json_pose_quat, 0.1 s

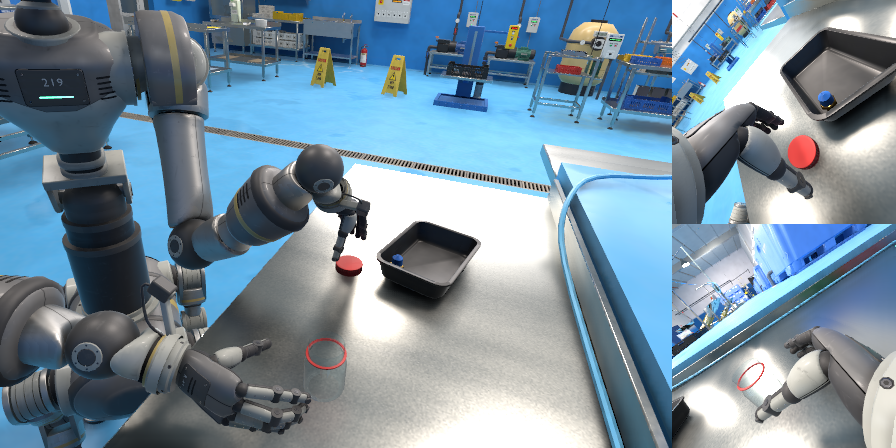R 678 213 66, -11 94 -31, 99 11 0, 81, tips 13 -10 103, 18 89 104, 3 90 105, -11 90 102, -24 88 86. L 444 432 61, 2 0 -100, 53 -85 1, 81, tips 13 10 103, 18 -88 105, 3 -90 106, -11 -90 102, -23 -85 87. Camera 1003 96 461, -77 42 -48, 44 89 7
{"right": {"position": [0.678, 0.213, 0.066], "rotation": [0.438, -0.539, -0.605, -0.390], "gripper": 0.081, "thumb": [0.013, -0.010, 0.103], "index": [0.018, 0.089, 0.104], "middle": [0.003, 0.090, 0.105], "ring": [-0.011, 0.090, 0.102], "little": [-0.024, 0.088, 0.086]}, "left": {"position": [0.444, 0.432, 0.061], "rotation": [0.003, 0.961, 0.277, 0.008], "gripper": 0.081, "thumb": [0.013, 0.010, 0.103], "index": [0.018, -0.088, 0.105], "middle": [0.003, -0.090, 0.106], "ring": [-0.011, -0.090, 0.102], "little": [-0.023, -0.085, 0.087]}}

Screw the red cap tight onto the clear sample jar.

{"left": {"position": [0.441, 0.435, 0.060], "rotation": [0.001, 0.959, 0.282, 0.000], "thumb": [0.013, 0.011, 0.103], "index": [0.018, -0.090, 0.104], "middle": [0.004, -0.089, 0.105], "little": [-0.024, -0.088, 0.086]}}
